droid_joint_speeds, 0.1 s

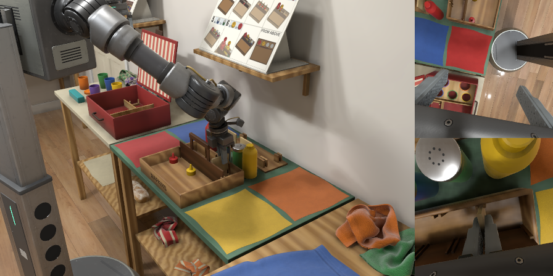R joints 25 51 -46 85 -64 -37 116, 439 -440 78, 13 -4 -99, -29 -96 0, 5. L joints 128 8 -110 124 -46 22 -78, 371 16 494, -5 -17 -98, -95 30 0, 110. Torso joints 940. Base. Camera -640 -1296 842, 68 59 -44, 64 -77 -3

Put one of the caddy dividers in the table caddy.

[-0.03, -0.03, -0.02, -0.10, 0.12, 0.01, -0.12, 1.00, 0.00, 0.00, 0.00, 0.00, 0.00, 0.00, 0.00, 0.00, 0.000, 0.000, 0.000, 0.00]
